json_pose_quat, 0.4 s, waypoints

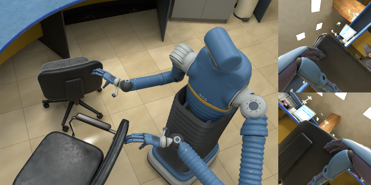R 354 -695 656, 24 -72 -66, 21 -62 76, 116, tips 15 -27 139, 23 111 142, 6 111 142, -8 109 138. L 569 -89 812, 58 -51 -64, -48 42 -77, 116, tips 15 27 139, 21 -107 143, 6 -111 142, -11 -112 137. Camera 1101 366 2123, -48 -42 -77, -73 68 8
{"right": {"position": [0.354, -0.695, 0.656], "rotation": [0.410, 0.897, 0.150, 0.066], "gripper": 0.116, "thumb": [0.015, -0.027, 0.139], "index": [0.023, 0.111, 0.142], "middle": [0.006, 0.111, 0.142], "ring": [-0.008, 0.109, 0.138]}, "left": {"position": [0.569, -0.089, 0.812], "rotation": [0.175, -0.376, 0.824, -0.387], "gripper": 0.116, "thumb": [0.015, 0.027, 0.139], "index": [0.021, -0.107, 0.143], "middle": [0.006, -0.111, 0.142], "ring": [-0.011, -0.112, 0.137]}}

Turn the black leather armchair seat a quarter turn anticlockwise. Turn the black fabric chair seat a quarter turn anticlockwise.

{"right": {"position": [0.258, -0.728, 0.655], "rotation": [0.405, 0.901, 0.142, 0.062], "ring": [-0.013, 0.115, 0.137]}, "left": {"position": [0.520, -0.176, 0.812], "rotation": [0.172, -0.365, 0.830, -0.386], "index": [0.025, -0.116, 0.141], "ring": [-0.011, -0.111, 0.137]}}
